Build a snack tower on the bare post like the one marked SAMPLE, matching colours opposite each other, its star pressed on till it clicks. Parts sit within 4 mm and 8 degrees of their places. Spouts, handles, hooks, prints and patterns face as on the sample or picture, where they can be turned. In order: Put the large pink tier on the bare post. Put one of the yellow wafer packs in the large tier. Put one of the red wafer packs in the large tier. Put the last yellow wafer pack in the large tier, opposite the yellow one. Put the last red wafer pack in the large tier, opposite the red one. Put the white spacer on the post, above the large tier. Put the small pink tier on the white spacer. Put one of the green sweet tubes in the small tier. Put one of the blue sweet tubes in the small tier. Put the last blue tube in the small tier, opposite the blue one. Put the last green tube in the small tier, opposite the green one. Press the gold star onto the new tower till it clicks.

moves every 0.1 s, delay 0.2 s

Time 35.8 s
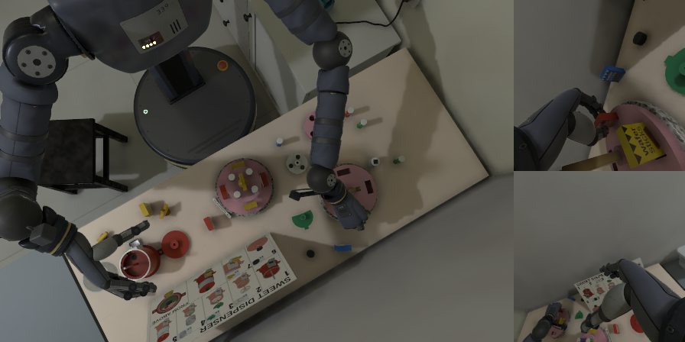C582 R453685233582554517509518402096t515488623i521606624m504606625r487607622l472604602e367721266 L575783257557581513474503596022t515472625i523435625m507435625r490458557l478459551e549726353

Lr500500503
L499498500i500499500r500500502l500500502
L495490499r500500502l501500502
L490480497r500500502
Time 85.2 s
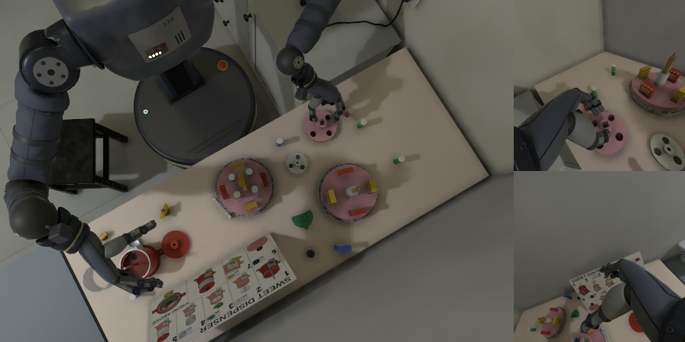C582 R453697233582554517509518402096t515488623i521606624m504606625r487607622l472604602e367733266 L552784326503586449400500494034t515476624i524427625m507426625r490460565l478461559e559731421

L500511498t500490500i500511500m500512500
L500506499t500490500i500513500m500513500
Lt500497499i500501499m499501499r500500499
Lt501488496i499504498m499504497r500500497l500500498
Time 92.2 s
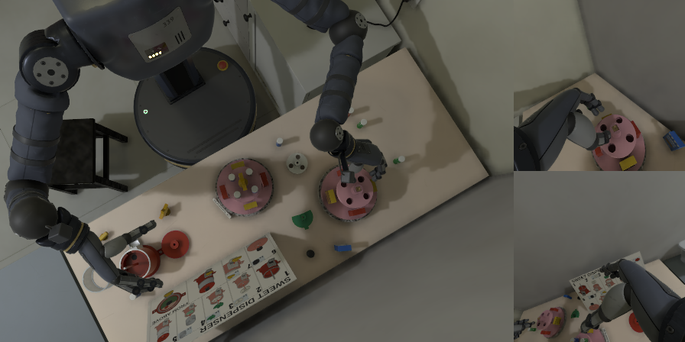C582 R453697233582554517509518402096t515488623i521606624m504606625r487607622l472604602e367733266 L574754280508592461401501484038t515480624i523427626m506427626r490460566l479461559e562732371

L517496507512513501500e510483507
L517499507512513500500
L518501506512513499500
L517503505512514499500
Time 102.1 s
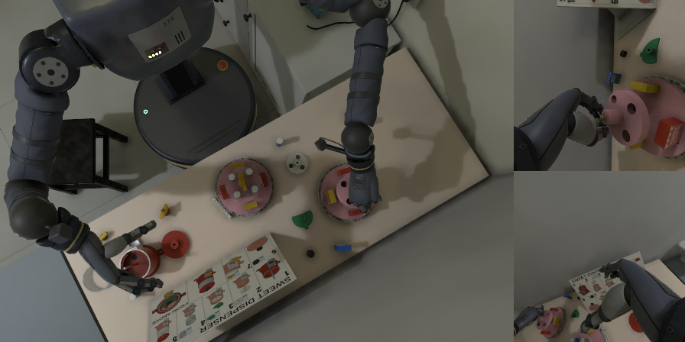C582 R453697233582554517509518402096t515488623i521606624m504606625r487607622l472604602e367733266 L579766268554583488523499597021t514472625i524437625m506436626r490457556l478458551e569717376

Lr500501505l501501504
L498495501l501501504
L494486501r500499503
L493474500499501500500r500500502l500500502
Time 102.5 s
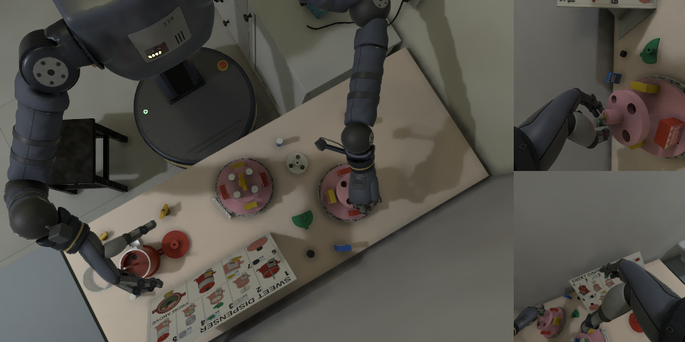C582 R453697233582554517509518402096t515488623i521606624m504606625r487607622l472604602e367733266 L579766268554583488523499597029t514475624i524431625m506431626r490460563l479461557e569717376

L495466499500503500500r500500501
L489468505500506500500
L475476518500510501500e507484518
L464488528500513501500t501502500i500498500m500498500e506490526
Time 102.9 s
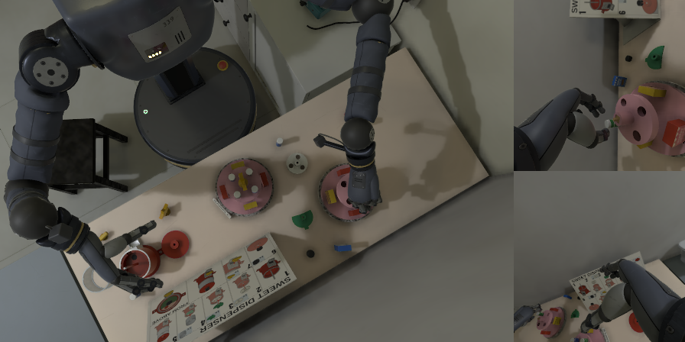C582 R453697233582554517509518402096t515488623i521606624m504606625r487607622l472604602e367733266 L576755268554583486527499596029t514475624i524431625m506431626r490460566l479461560e571712377

L460498533501514501500e504496530
L459507534501514501500i500498500e502498529
L459512534501514501500t500501500
L460515533501515501500
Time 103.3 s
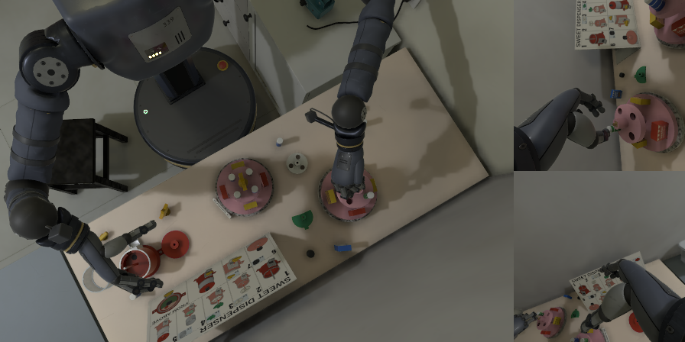C582 R453697233582554517509518402096t515488623i521606624m504606625r487607622l472604602e367733266 L560750280549584476544499590033t515477624i524429625m506429626r490460566l479461560e573709389

L461517533501515502500
L462519532500514502500
L463521532500514501500
L464523531501514501500
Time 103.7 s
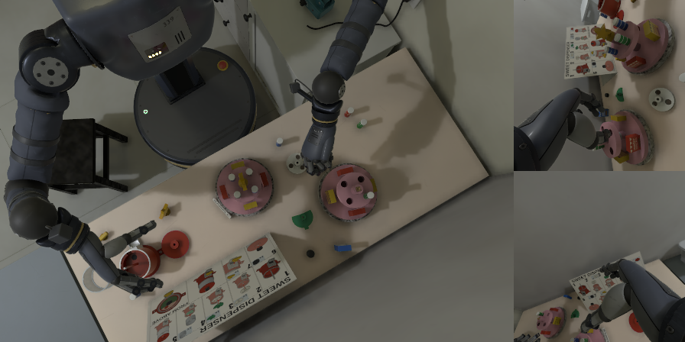C582 R453697233582554517509518402096t515488623i521606624m504606625r487607622l472604602e367733266 L545756292543584468561499579034t515478624i524429625m506429626r490460566l479461560e573709398

L464525530501514501500
L468526527501513501500
L473527522501512501500
L480525515501509501500
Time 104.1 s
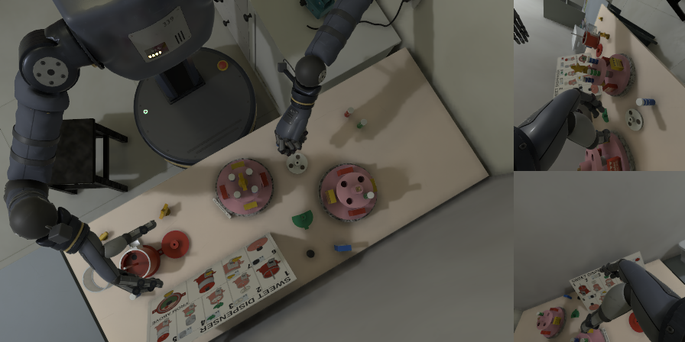C582 R453697233582554517509518402096t515488623i521606624m504606625r487607622l472604602e367733266 L526767307533585459578500563034t515478624i524429625m506429626r490460566l479461560e571711408

L488523509500505500500
L495517504500502500500
L498507501
hold
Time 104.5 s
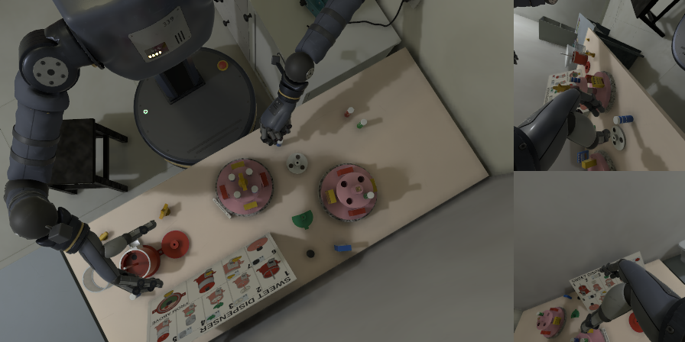C582 R453697233582554517509518402096t515488623i521606624m504606625r487607622l472604602e367733266 L519778313528585456584500554034t515478624i524429625m506429626r490460566l479461560e570715408

hold
hold
hold
L502514497t500499500m500501500
L504527495t500495499i500502500m500503499r500500499l500500499
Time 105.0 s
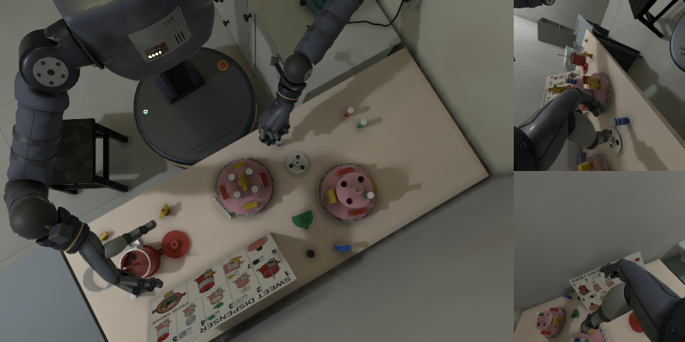C582 R453697233582554517509518402096t515488623i521606624m504606625r487607622l472604602e367733266 L519779313528586456584500554034t515478624i524429625m506429626r490460566l479461560e570715408

L504528496t500496500i500503500m500504500r500499500l501500500
L502521497t500496500i500505500m500504500r500500501
L500511498t500499500i500501500m500501500r500500501
L500503499t500494499i499503500m500503499r500500499l500500499
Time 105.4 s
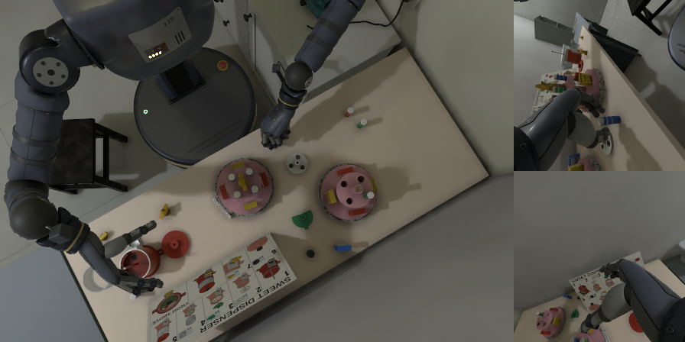C582 R453697233582554517509518402096t515488623i521606624m504606625r487607622l472604602e367733266 L520788311528586456584500554027t515474624i524431625m506432625r490460566l479461559e569719407

Lt500499500i500501500m500501500r500500499l499500500
Lt500496499i500503499m500503499r500500498l500500499
Lt500498500i500505500m500504500r500500501l500500501
Li500504500m500504500r500500501
